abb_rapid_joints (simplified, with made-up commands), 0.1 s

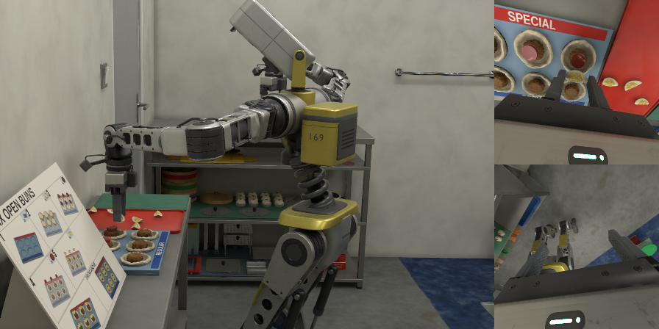R joints 116 75 -79 130 -60 112 -118, 275 -279 1135, 0 0 -100, -1 -100 0, 110. L joints 101 101 -106 110 86 -86 39, 300 491 936, 0 0 -100, 50 -87 0, 40. Torso joints 426. Camera -813 1714 1429, 50 -84 -21, -86 -52 3
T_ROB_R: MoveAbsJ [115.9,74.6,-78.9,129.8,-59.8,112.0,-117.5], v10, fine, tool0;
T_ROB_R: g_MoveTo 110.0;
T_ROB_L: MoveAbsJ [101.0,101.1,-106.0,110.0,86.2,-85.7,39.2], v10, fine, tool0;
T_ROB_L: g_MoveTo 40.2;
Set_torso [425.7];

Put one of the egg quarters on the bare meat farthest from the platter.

T_ROB_R: MoveAbsJ [116.0,74.6,-78.9,129.8,-59.8,112.0,-117.5], v10, fine, tool0;
T_ROB_L: MoveAbsJ [100.0,109.3,-103.6,110.2,85.3,-87.6,32.0], v400, fine, tool0;
T_ROB_L: g_MoveTo 35.8;
